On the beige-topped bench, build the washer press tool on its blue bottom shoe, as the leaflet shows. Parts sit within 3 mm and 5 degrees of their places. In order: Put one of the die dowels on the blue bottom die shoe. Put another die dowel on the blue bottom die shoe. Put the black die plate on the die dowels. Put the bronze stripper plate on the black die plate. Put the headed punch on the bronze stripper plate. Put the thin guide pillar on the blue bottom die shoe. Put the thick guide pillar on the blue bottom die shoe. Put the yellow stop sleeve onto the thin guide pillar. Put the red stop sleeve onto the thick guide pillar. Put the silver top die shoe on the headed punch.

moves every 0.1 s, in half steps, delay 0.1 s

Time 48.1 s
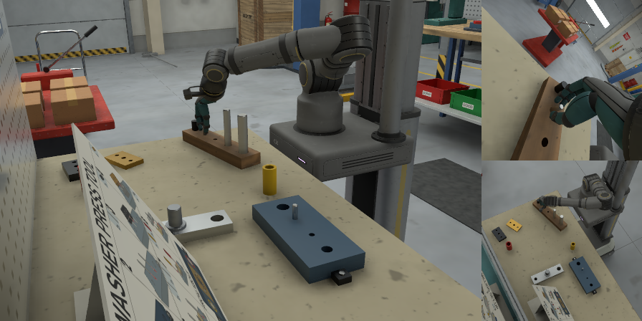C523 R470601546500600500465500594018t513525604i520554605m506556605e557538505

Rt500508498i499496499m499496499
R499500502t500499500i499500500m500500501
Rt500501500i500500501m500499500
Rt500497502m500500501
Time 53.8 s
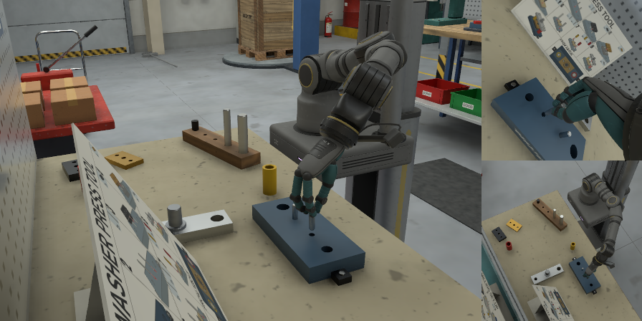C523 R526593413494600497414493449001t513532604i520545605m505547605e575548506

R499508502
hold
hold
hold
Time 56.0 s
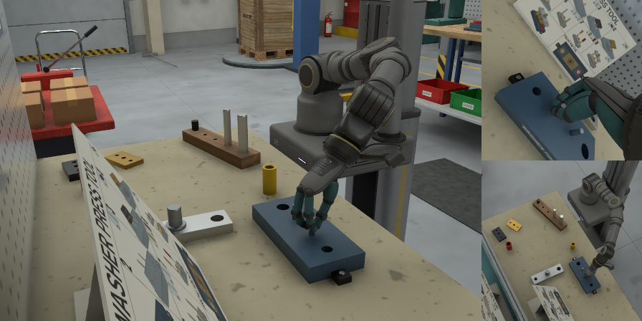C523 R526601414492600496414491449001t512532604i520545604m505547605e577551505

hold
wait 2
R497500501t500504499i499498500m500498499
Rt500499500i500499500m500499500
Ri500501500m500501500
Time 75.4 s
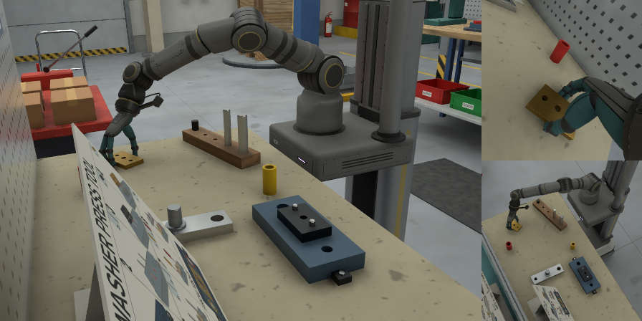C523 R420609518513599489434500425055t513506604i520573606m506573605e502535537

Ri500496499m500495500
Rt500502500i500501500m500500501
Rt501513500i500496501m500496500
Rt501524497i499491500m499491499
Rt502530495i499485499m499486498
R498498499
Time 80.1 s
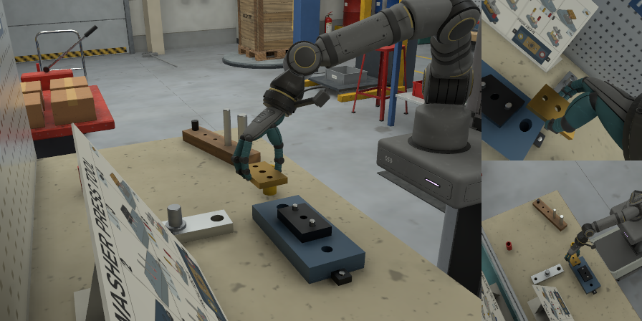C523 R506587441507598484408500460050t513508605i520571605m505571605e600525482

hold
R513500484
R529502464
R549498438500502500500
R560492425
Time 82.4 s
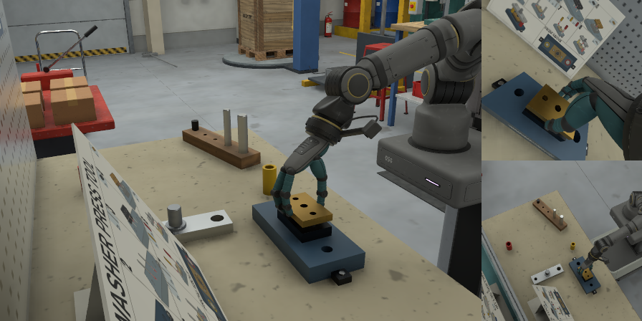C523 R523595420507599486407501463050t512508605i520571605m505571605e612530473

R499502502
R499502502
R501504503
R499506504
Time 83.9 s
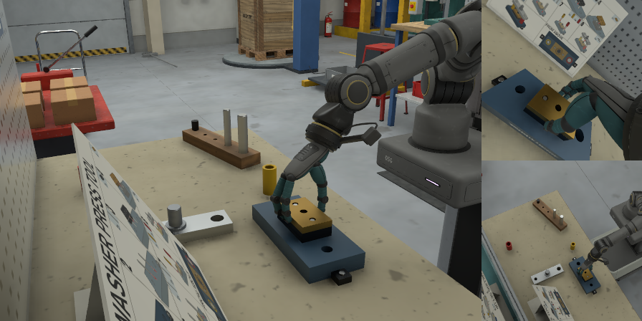C523 R523597420507599486407501463055t513506605i520574605m506574605e611530473

R487446516500502500500t500492500i500508500m500508500
R476442527500506500500i500507500m500507500
R453444548500514500500t500495500i500503500m500503500
R434450568498522499500
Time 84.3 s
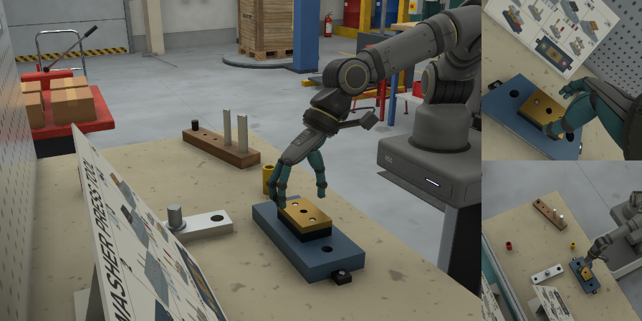C523 R521589423507599485406501465069t512499605i520581606m506581605e610528475

R417460587496528500500e463502511
R414468597496530500500e459504510
R416476602496532500500
R417480605497532501500
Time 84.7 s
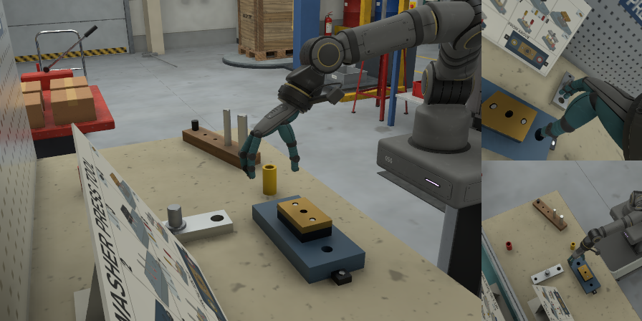C523 R507582437504598482402501480068t512499605i520579606m506580605e604528477

R422484609496532499500
R424486609497532501500
R428488613496534500500
R430492614497534501500e455516516
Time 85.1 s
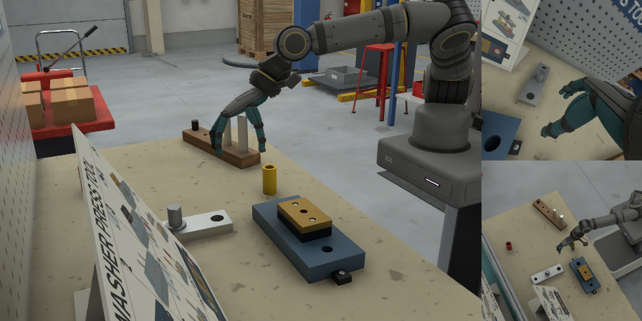C523 R493579456501598480400501500068t512499605i520579606m506580605e595529480

R435494618496534500500e454518518
R437494619497534501500
R442496621497534503500
R446496623497534503500
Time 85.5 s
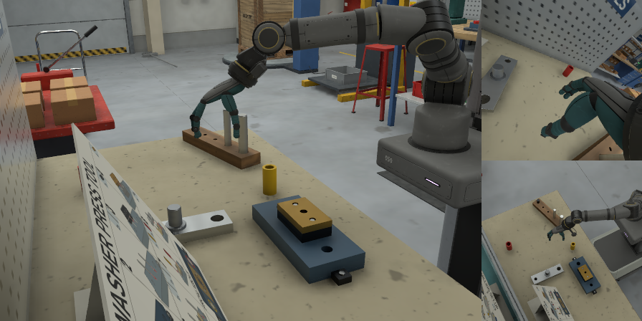C523 R481578476496598478402501520068t512499605i520579606m506580605e587532484

R452500625497534503500
R456502625497534503500
R460504626497534503500e457520532
R464506628497534503500e458522535
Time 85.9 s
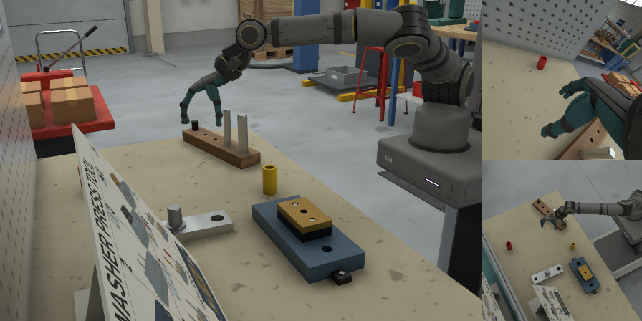C523 R473578497490597477408500540068t512499605i520579606m506580605e579534490

R469508630497534503500e459522537
R474508630497534503500e459520542
R479510632497534503500e463520543
R484514631497532503500e465520544
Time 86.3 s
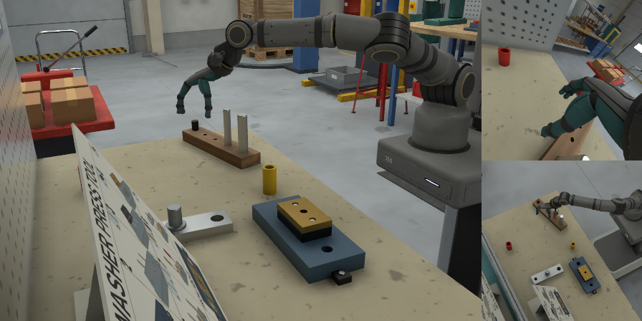C523 R467579520484596478418500558068t512499605i520579606m506580605e572538497

R490518632497532503500
R495522630499530504500
R502528624499530504500
R505534612499526504500
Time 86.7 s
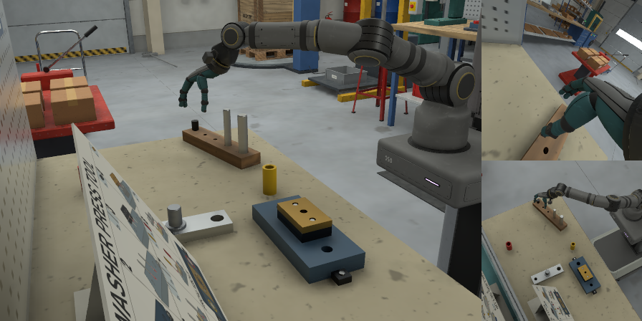C523 R465583543479596480431500572068t512499605i520579606m506580605e566541505

R506540587499520502500
R504540560499514502500
R503530531
hold
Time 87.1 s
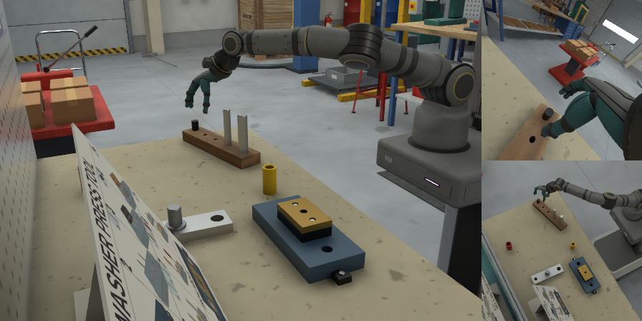C523 R465590557475595481440500580068t512499605i520579606m506580605e564544509

hold
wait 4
R501498498
hold
hold
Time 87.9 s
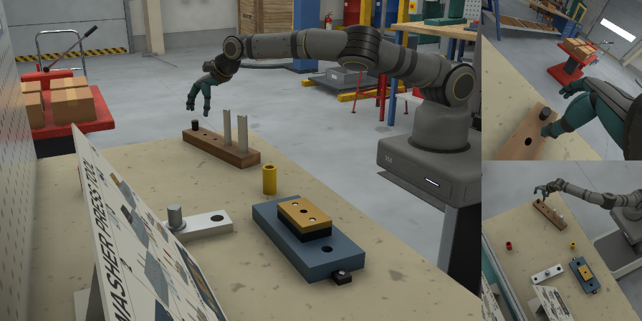C523 R466591558475595482440500580068t512499605i520579606m506580605e564544509

R500500500
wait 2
R496512499t500505500i500496500m500494500
R493524497t500511500i500490500m500489500
R490536494t500511500i500489500m500488500
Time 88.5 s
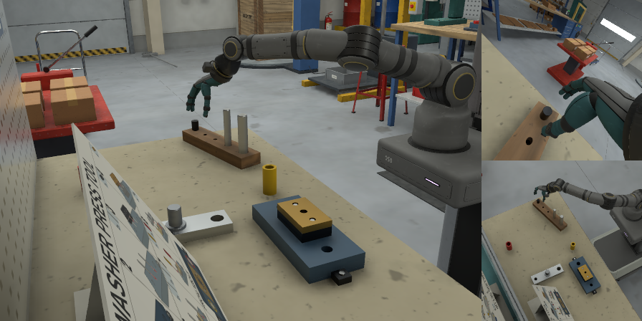C523 R465592557475595482440500580059t513503605i520575606m506574605e564545509

R490536494t500511500i500490500m500488500
R490534492t500510500i500489500m500489500
R491530494t500509500i500495500m500495500
R495520496t500503500i500494500m500496500
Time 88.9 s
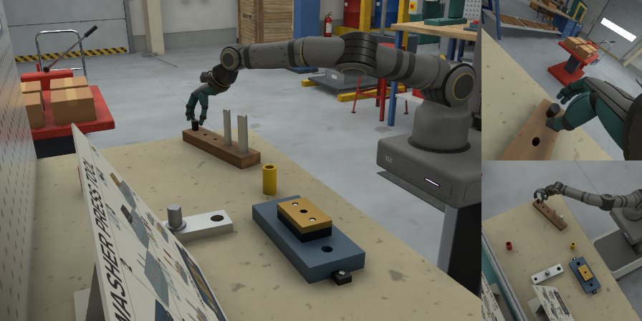C523 R463599556475595482440500580034t513515605i520563606m506561605e562548509

Rt500503500
R500502500t500505499i500495499m500496499
Rt500502500i500499500m500499500
Rt500501500
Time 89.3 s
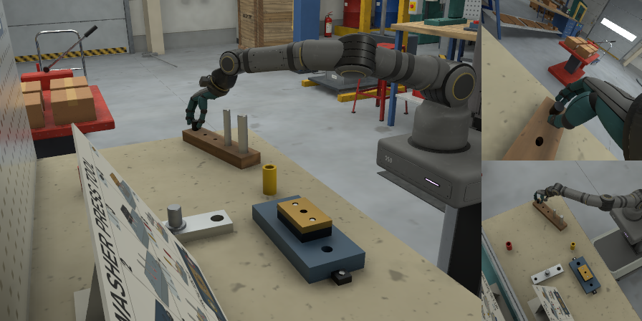C523 R463600556475595482440500580027t513519605i520559606m506559605e562549510

Rt500501500i500498500m500498500
Rt500505500i500494500m500495500
hold
Rt500505500i500494500m500495500
Rt500504500i500494500m500495500
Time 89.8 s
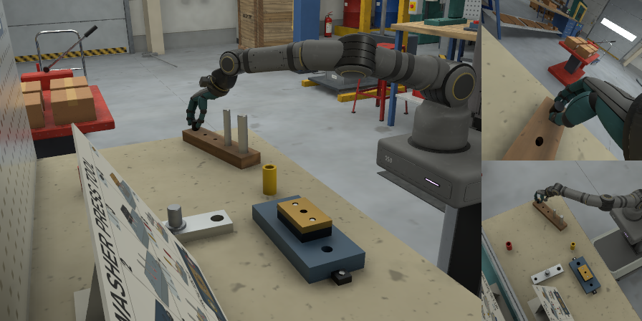C523 R463600556475595482440500580017t513524605i520553606m506554605e562549510

Rt500502500i500494500m500495500
Rt500503499i500498499m500499499
Rt501510497i499497498m500497498
Rt502517495i499495497m499495497
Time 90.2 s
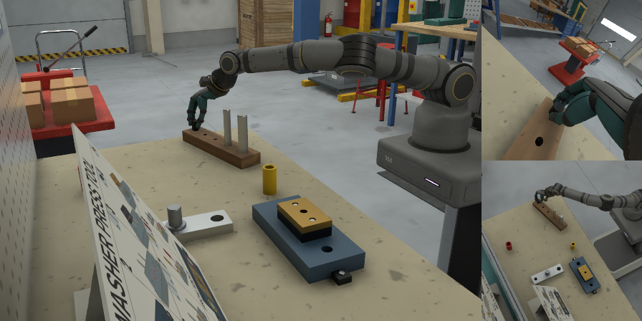C523 R463600556475595482440500580015t513524605i520551605m506552605e562549510

Rt502517494i498493497m499493497
R500496500i498492498
R500480500t501515495m500492497
R500462500e502494501
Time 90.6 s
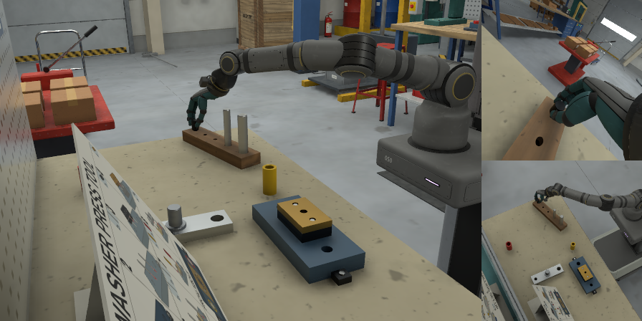C523 R463599556475595482440500580013t513526604i520551606m505552605e562548510

R501446498i499491497
R502440490
R506438464500496500500
R511442431500492500500
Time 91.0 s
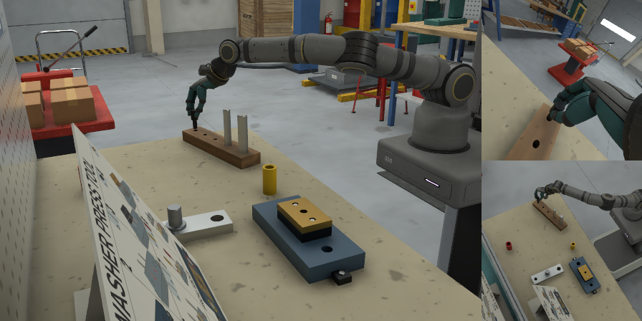C523 R463590554475595482440500580013t513526604i520551606m505552605e563546509

R516450401500488500500
R521460383501486498500
R527470375501484498500e546474430
R529476374500484500500e548478429
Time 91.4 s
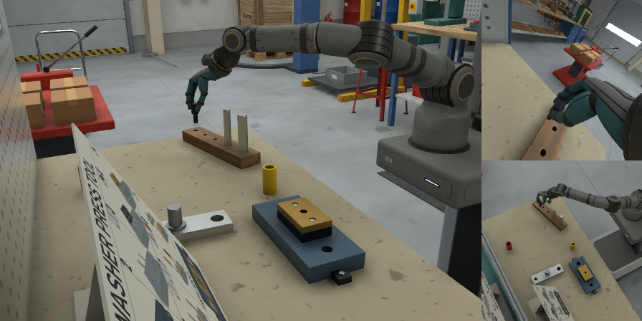C523 R467582535477595480434500575013t513526604i520551605m505552605e570540498

R534480373498482499500e553480433
R536482374498482499500
R537486375499482497500
R539486376500482500500
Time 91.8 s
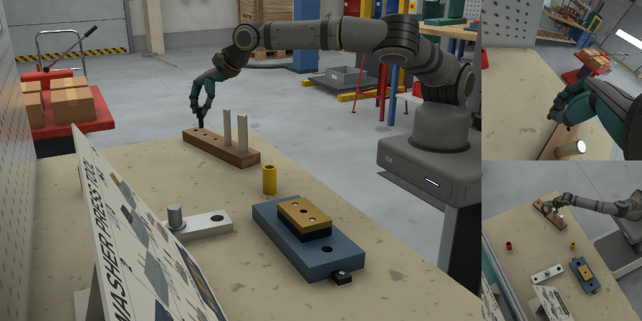C523 R473579513479595477426500568013t513526604i520551605m505552605e580536487

R542488375500480500500
R544488375500480500500
R545490378501480498500e555496460
R549492379501480498500e554500463
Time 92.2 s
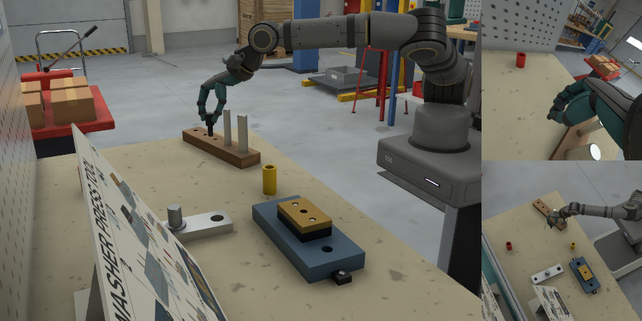C523 R481577491482595475419500558013t513526604i520551605m505552605e590534480

R550492380498480499500e555500466
R552492381498480499500
R556492382498478499500
R558494383500478500500
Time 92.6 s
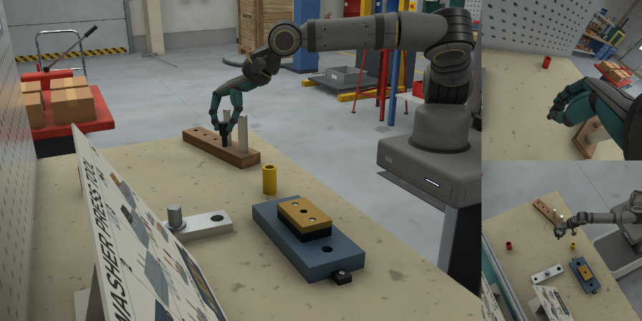C523 R490576470485595473412500548013t512526604i520551605m505552605e600534474

R560496384500478500500
R562496385500478500500
R565498388501476498500e548506483
R568500390499476497500
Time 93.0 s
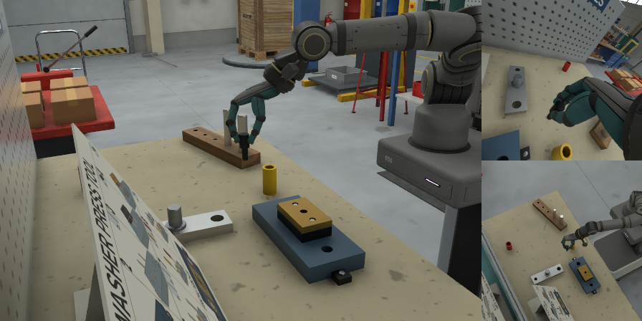C523 R500576452488595471407500537013t512526604i520551605m505552605e607533472

R572502391498476499500
R573506394498476499500
R573512400500476500500
R569520409500476500500
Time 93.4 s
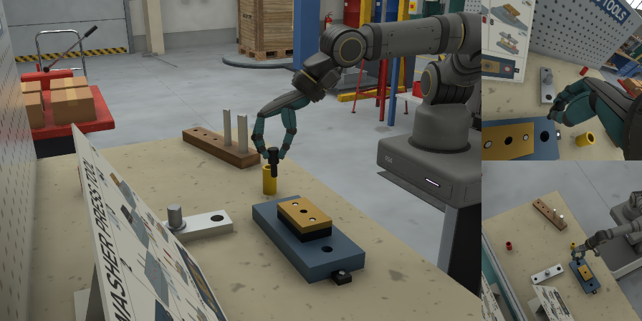C523 R514577430493595470402500522013t512526604i520551605m505552605e617534469

R556528432500482500500
R539534456500488500500
R521524480e514512493
R507512492498496499500e506508496
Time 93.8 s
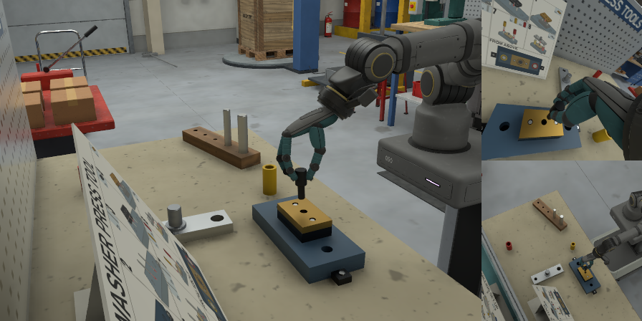C523 R523582421496595470401500513013t512526604i520551605m505552605e622536468

hold
hold
R499498504
R499500504502500501500
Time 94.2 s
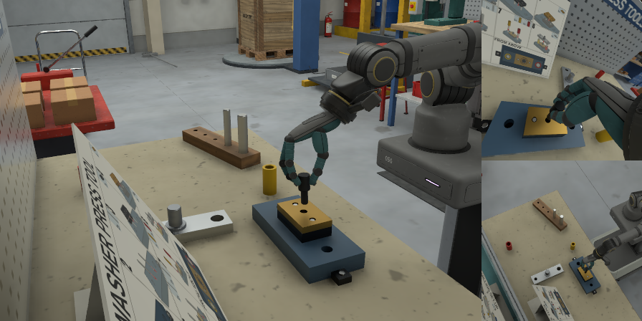C523 R523582420496595469401500512013t512526604i520551605m505552605e622536468

R501504503505500504500
R502510501508500507500
R502514501510500508500
R499516502508500507500
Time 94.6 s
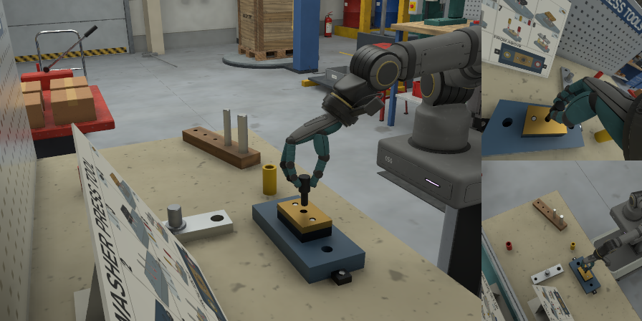C523 R523584420493596473401496512013t512526604i520551605m505552605e623538467

R499512502
Rt502514496i498491497m499491496
hold
hold
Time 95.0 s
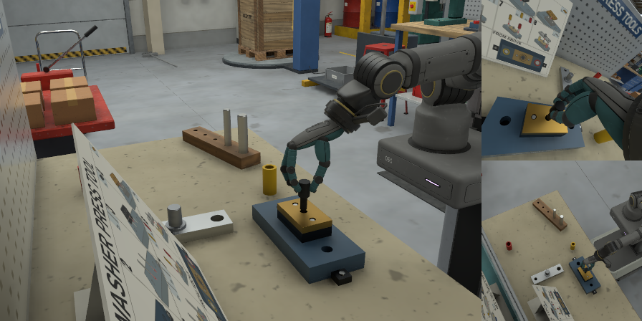C523 R523586420491596475401494512013t512526604i520550605m505551605e624539466

hold
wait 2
R499498504
hold
hold
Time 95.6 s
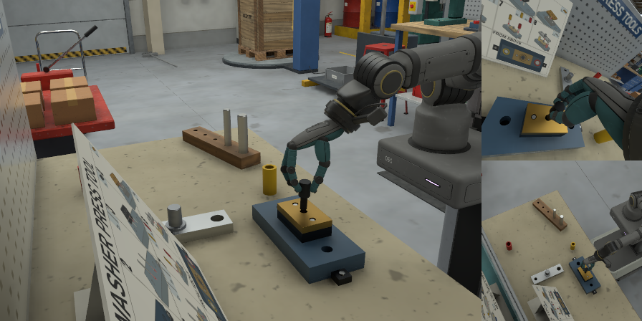C523 R523586421491596475401494512013t512525604i520550605m505551605e624539466

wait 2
R500500500t502516495m500493497
R498500499
R499500497
R498500499
R500502500
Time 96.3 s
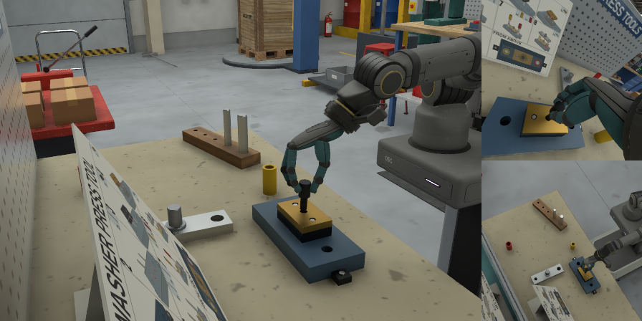C523 R523586420491596475401494512013t512525604i520550605m505551605e624539466

R500504500
R499506502
R499506502
hold
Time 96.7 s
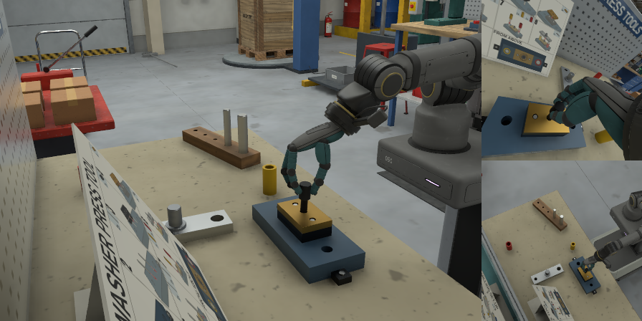C523 R523587420491596475401494512013t512525604i520550605m505551605e624540466

R499504502
R499506502
R499508502
R499510502
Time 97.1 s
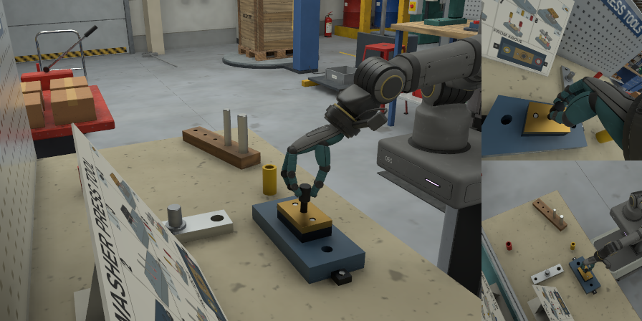C523 R523588420491596475401494512013t512525604i520550605m505551605e624540466

R499510502
R499512502
R497512501
R497512501
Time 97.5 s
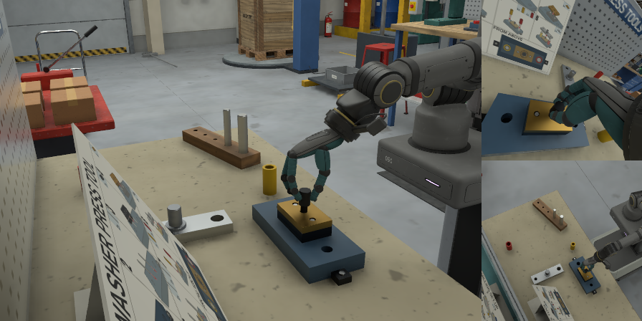C523 R523590420491596475401494512013t512525604i520550605m505551605e624541465

R499510502
R499510502
R499510502
R499508502
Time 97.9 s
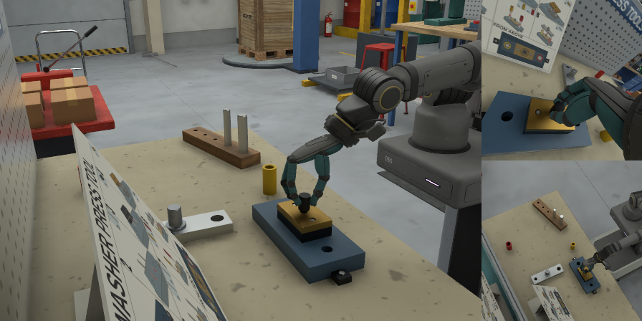C523 R523592420491596475401494512013t512525604i520550605m505551605e624541465

hold
hold
hold
Rt501512497i499494498m500495498
R499502502t500504499i500498499m500498499
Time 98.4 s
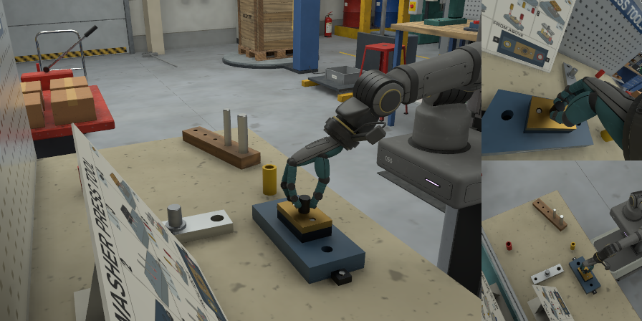C523 R523593420491596475401494512012t513525604i520550605m505551605e624542465

Rt500499500i500501500m500501500
R499498502t500499500i500501500m500501500
R500482504t500498500i500502500m500502500
R502464512t500497500i500502500m500502500
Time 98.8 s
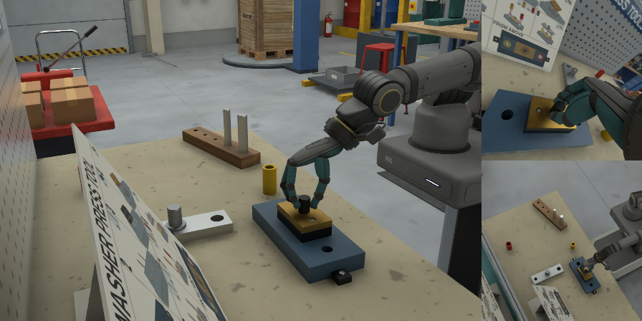C523 R523593420491596475401494512016t512524604i520552606m505553605e624541465

R500446522498502499500t500494500i500507500m500506500
R495440535498504499500t500492500i500510500m500508500
R482438555498510499500t500495500
R470440581496516500500m501504500e498470516
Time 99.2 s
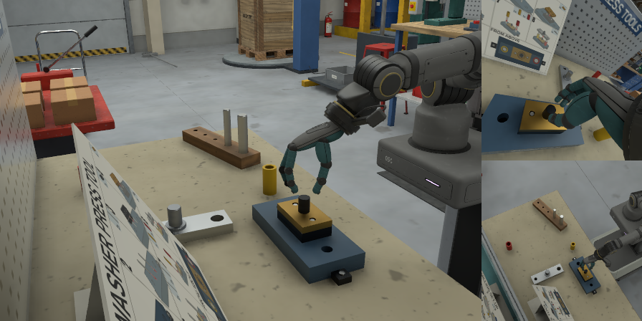C523 R523584424491596474401494513030t512518604i520560606m505560605e625536468

R461446603494522500500e495472517
R459454613494524500500
R457464618494526500500
R458470621494526500500
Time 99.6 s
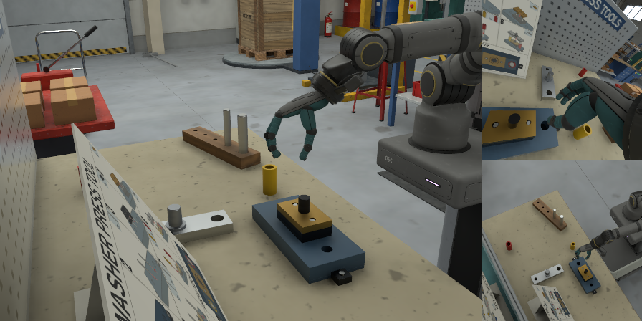C523 R517575441488595472404495526034t512516604i520563606m506562605e624531471

R459474624493528501500
R461476624493528501500
R463480625493530501500e478486513
R464484628493530501500e474488511
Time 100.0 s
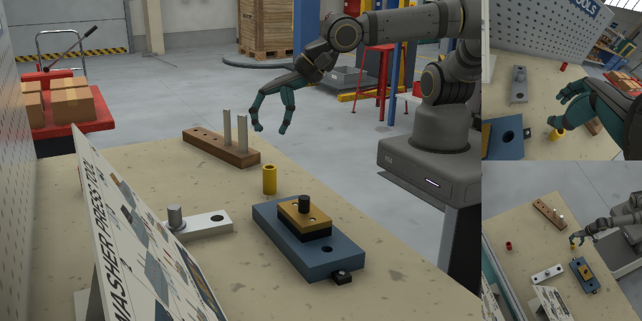C523 R509571462482594470409496542034t512516604i520563606m506562605e620526475

R466488627492530503500e472490510
R468490627492532503500
R471492626492532503500
R472496629492534503500
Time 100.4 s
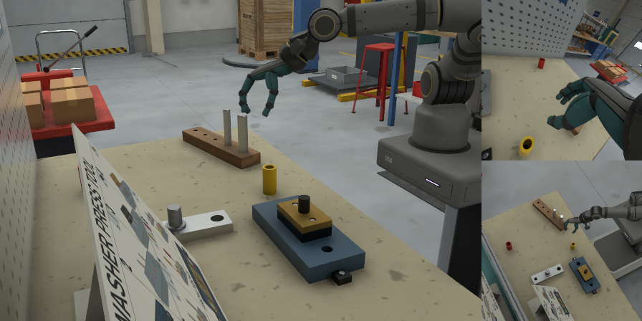C523 R503568484475592469419497558034t512516604i520563606m506562605e615524477

R476500628491534505500
R480506630491534505500
R483514629493536506500
R486522626493536506500
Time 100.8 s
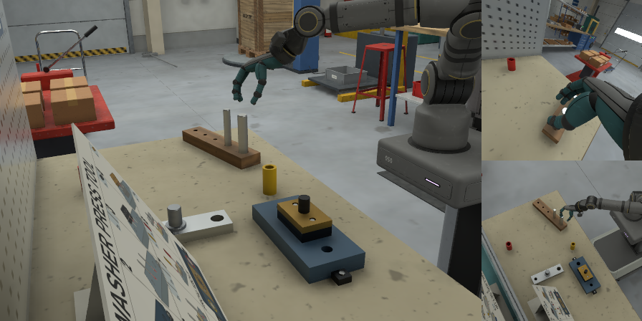C523 R499568506467590470432499573034t512516604i520563606m506562605e608523480

R488538616493534506500e454510507
R490550600493532506500e454514507
R490558567496522505500
R490554537499514504500
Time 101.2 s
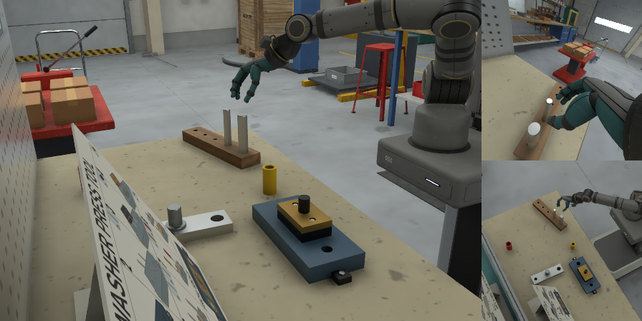C523 R496575526458587474448500585034t512516604i520563606m506562605e600524482

R494538515
hold
hold
hold
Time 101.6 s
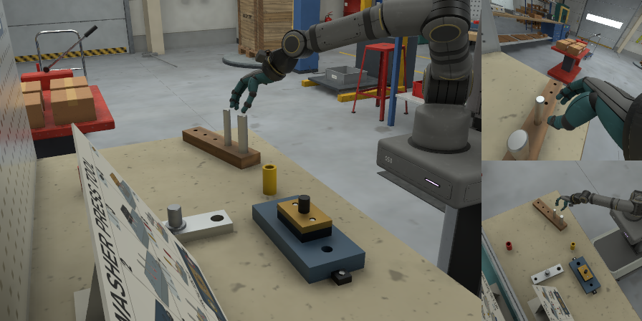C523 R495581529456587476451500587034t512516604i520563606m506562605e598525482

hold
hold
hold
R498500499
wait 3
R489516496t500504500i500496500m500497500
R480534492t501504500i500498500m500499500
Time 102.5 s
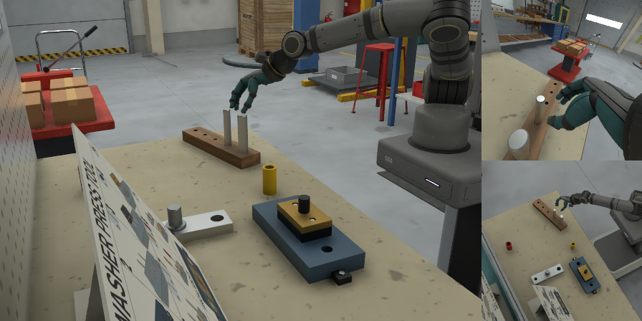C523 R495581528456587476451500587034t512516604i520563606m506562605e598525482

R473548487t501509499i499495499m500496499
R475548488t500502500i500498500m500499500
R477544488t500506499i500495499m500496499
R480540490t500497500i501500500m500499500
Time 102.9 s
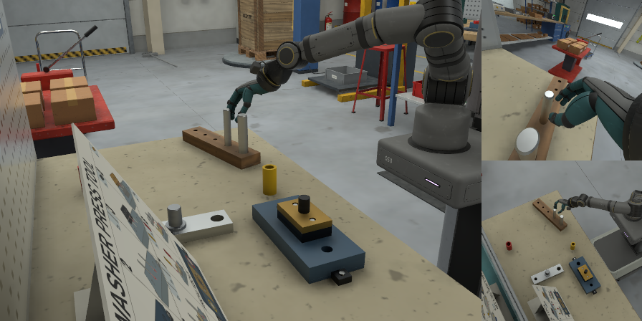C523 R491589526456587476451500587024t513522604i520559605m506559605e593529482

R481536493i500501500
R483530493m500501501
R489520496
hold
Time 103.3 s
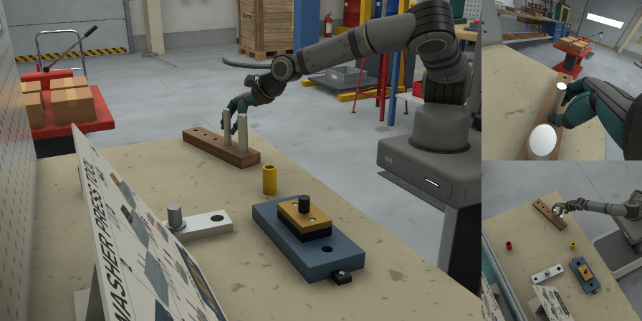C523 R488595524456587476451500587026t513520604i520559605m506558605e590532482

hold
hold
Rt500502500i500498500m500497500
Rt500504500i500496500m500494500
Ri500496500
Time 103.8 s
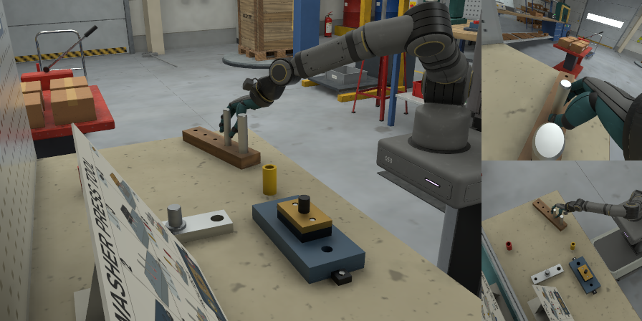C523 R488596524456587476451500587024t513521604i520558605m506557606e590532482

Rt500504500i500495500m500494499
Rt500503500i500495500m500494499
Rt500503500i500495500m500495500
Rt500498500i500495500m500501500
